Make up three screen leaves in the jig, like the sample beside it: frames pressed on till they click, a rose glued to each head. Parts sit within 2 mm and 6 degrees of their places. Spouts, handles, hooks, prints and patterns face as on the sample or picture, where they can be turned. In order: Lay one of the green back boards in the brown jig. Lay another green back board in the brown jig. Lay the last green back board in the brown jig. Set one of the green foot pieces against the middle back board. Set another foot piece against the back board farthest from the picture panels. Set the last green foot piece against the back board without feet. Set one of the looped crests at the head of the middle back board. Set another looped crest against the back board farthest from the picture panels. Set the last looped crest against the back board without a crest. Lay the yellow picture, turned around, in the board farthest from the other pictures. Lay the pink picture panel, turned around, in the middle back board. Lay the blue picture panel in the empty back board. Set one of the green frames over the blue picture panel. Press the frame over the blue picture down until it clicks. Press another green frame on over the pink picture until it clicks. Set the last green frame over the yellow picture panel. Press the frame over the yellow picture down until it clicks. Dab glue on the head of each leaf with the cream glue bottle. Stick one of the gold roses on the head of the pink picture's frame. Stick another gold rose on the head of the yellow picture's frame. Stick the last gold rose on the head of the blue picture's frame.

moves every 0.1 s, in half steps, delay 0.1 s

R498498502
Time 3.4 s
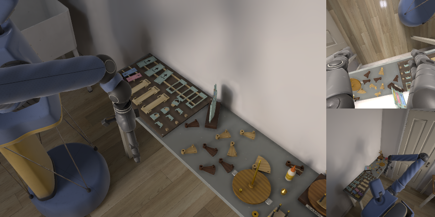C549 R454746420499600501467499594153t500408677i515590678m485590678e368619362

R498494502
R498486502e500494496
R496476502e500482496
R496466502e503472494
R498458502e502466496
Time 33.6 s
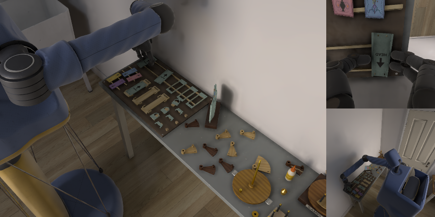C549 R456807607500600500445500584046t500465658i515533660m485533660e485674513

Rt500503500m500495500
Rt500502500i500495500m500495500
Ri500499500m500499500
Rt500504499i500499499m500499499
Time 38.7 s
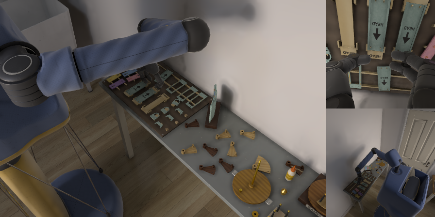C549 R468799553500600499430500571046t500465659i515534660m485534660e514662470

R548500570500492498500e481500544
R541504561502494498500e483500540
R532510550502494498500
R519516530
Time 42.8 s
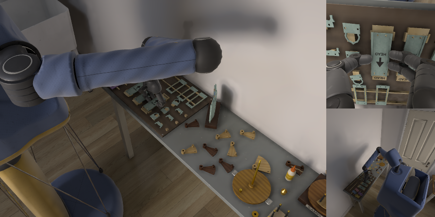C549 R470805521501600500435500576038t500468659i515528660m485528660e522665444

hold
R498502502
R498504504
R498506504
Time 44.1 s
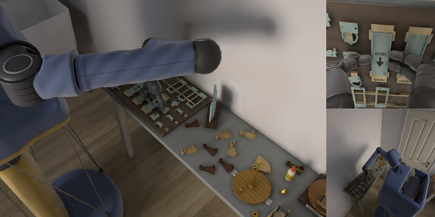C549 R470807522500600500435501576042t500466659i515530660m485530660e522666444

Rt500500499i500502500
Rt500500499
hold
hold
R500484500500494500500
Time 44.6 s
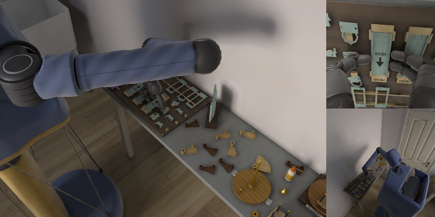C549 R470807522500600500435501576047t500465659i515533660m485534660e522666444

R506472497500486500500t500503500i500496500m500495500
R519470490500470500500t500511500i500488500m500488500
R530476483500454502500i500488500m500488500e505464472
R541480479500442502500t500502499i500500499m500499499
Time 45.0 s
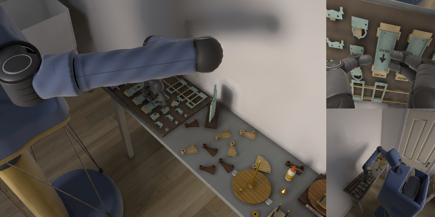C549 R473802520500600500423500564035t500471659i515527660m485527661e522662442

R547484477498434500500t500502499i500500499m500499499
R549488478498430500500t500501500i500497500m500497500
R549492478498428500500i500496500
R547494475500428500500t500504500i500496500e506502448
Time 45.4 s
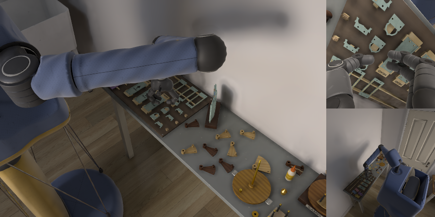C549 R484799515500600500402500520027t500474658i515524660m485524660e523655435

R547498475500428500500t500502499i500500499m500499499e504510448
R549502476498428500500t500502500i500499500m500499500
R547502477498430500500t500499500m500499499e502508462
R543498481500438498500t500501499i500497499m500497499e503516456
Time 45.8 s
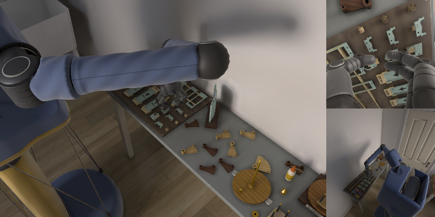C549 R495800510500600500406499466023t500477658i515522659m485521660e524654426

R532508482500450498500t500501500i500500501m500499500e502518464
R522514488500464500500t500502500i500499500m500499500
R513516493498480500500t500500501i500500501m500502501
R504506498500492498500
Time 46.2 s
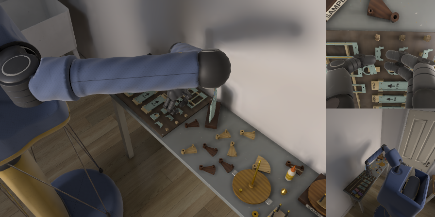C549 R502802507499600500422500437020t500478658i515521660m485519660e524657419

hold
R496498500500500500500
R498496500
hold
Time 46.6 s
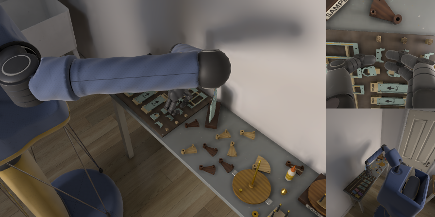C549 R502803507500600500424500436021t500477658i515521660m485521660e524657419

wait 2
R498506502
R498514502
R498514500
R498510500
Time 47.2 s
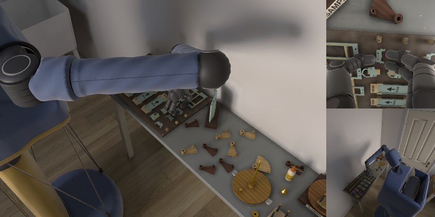C549 R503805507500600500423500436021t500477658i515521660m485521660e525658419

R498506500
hold
R498498500
Rt500504500i500496500m500496500
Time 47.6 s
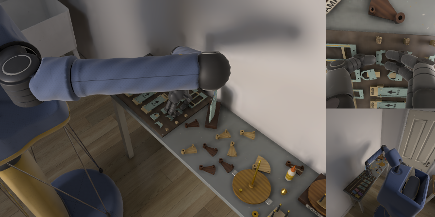C549 R503807507500600500423500436021t500477658i515521660m485521660e525660420

Rt500505500i500495500m500495500
Rt500505500i500495500m500495500
Rt500504500i500495500m500495500
Rt500500499i500498499m500499499
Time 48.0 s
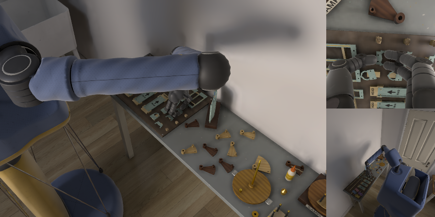C549 R503807507500600500423500436015t500480659i515518661m485518661e525660420

Rt500502498i500497498m500498498
R498498502
R496486502t500504498i500496498m500497499
R490474503
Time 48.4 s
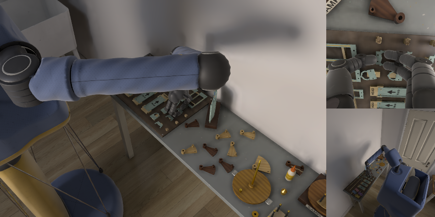C549 R503807507500600500423500436015t500480659i515517660m485517660e525660420

R469468510
R445472520e499488528
R422478527
R407482533
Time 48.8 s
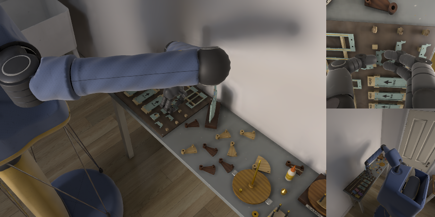C549 R495801509500600500423500436015t500480659i515517660m485517660e524657422

R401488535
R401492535500498500500e492510571
R399496532e491514573
R399498534e487516577
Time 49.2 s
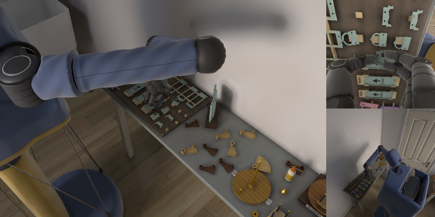C549 R474799517500600500424500435015t500480659i515517660m485517660e523658436

R401502535e487520577
R401510533e483526578
R416510530
R431516522
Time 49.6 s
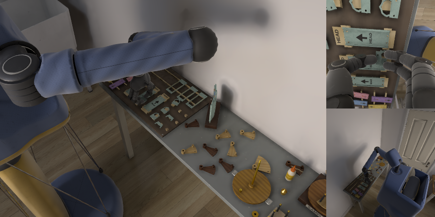C549 R453800524500600500424500435015t500480659i515517660m485517660e519661454

R456518515
R477520507
R490512501
R496502500
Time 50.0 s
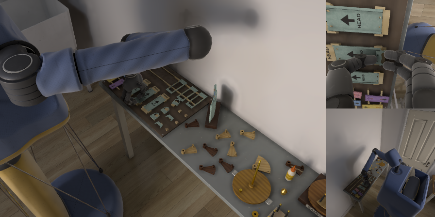C549 R445805526500600499424500435015t500480659i515517660m485517660e516667464

hold
R498498502
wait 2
R498502498
R498506498
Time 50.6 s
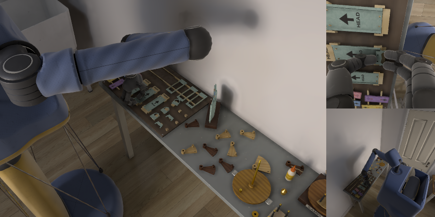C549 R445805526500600500424500435015t500480659i515517660m485517660e516668464

R498506498
R498504500t500503499i500498499m500498499
R498504500t500501500i500499500m500499500
Rt500498501i500501500m500501500
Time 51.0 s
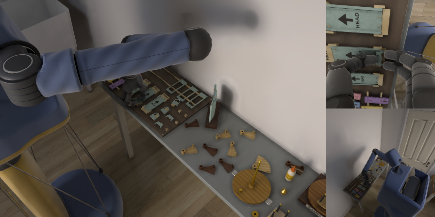C549 R445806526500600500424500435014t500481658i515517660m485517660e516668464

Rt500497501i500502500m500502500
Rt500495501i500504500m500504500
Ri500505500m500505500
hold
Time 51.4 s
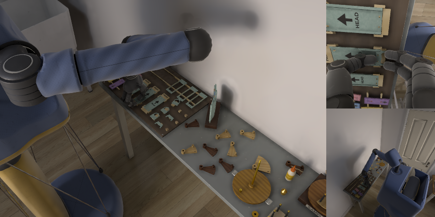C549 R445807526500600500424500435017t500479659i515518661m485518660e516669464

Rm500503500
Rm500501500
hold
Rt500501500
Rm500499500
hold
R498496500i500499499
R500484496
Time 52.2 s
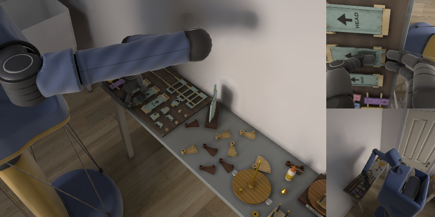C549 R445807526500600500424500435024t500477659i515523661m485522660e516669464

R505472491
R519468472t500501500i500499500m500499500e515470459
R534468454500498500500e522466434
R548474435e527474407
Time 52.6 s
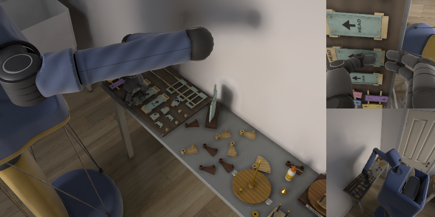C549 R447803524500600500424500435023t500477659i515522660m485522660e518665459

R556482422500498500500e527482392
R560490419500498500500e524484384
R560492420500498500500e518484385
R558500420498498500500
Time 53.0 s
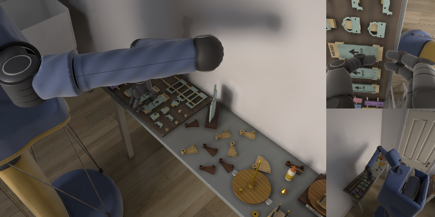C549 R460798507500600501425500434022t500477659i515521660m485521660e523659438

R556502420498496500500
R551506429
R541512442
R526518465
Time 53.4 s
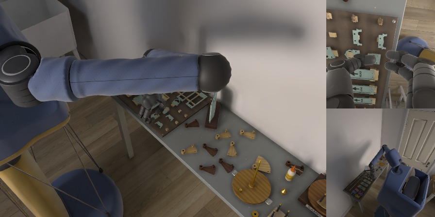C549 R472799491500600500427500432021t500477659i515521660m485521660e525658413

R512518483e498522468
R503510494e498520484
R498502500
hold
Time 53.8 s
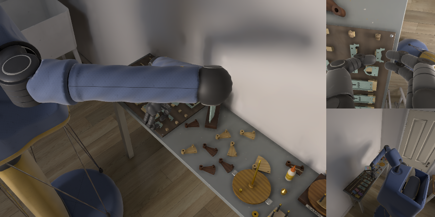C549 R477803485500600500427500432021t500478659i515521660m485521660e524662406

hold
R498506500
R500512502
R500514502
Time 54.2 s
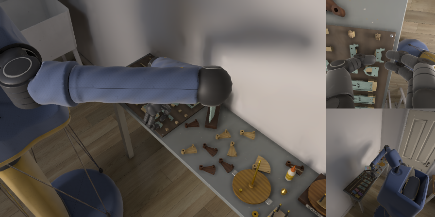C549 R476803485500600500426500432021t500478659i515521660m485521660e524662406

R498510502
R496506500
R496502500
R498500500
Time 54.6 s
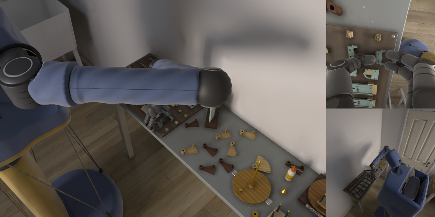C549 R477806485500600500427500432021t500478659i515521660m485521660e524664406

Rt500504500i500496500m500495500
Ri500495500
Rt500504500i500495500m500495500
Rt500504500i500495500m500495500
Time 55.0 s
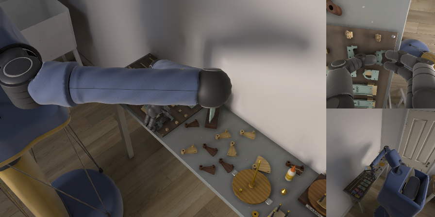C549 R477807485500600500427500432016t500480659i515519660m485518660e524665406

Rt500500499i500499499m500498499
Rt500502498i500498498m500497498
R498498502
R496488502
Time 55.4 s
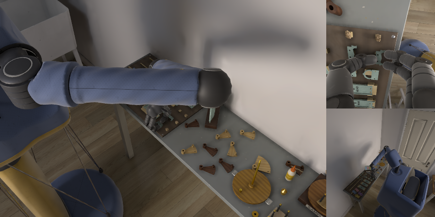C549 R477807485500600500426500432015t500480659i515517660m485516661e524665406

R494476503
R484474518
R473476539
R461482556500502500500e504492571
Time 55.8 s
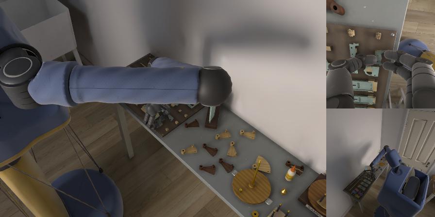C549 R475803487500600500426500432015t500480658i515517660m485517660e524663408

R452488567500504500500
R447494572500504498500
R449498571500504500500
R454504561
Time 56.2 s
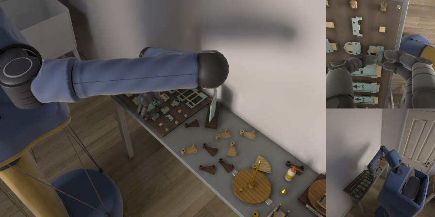C549 R466801500500600500425500434015t500480658i515517660m485517660e524663427

R464508548500502500500e493512562
R476514529
R488516515
R496510504
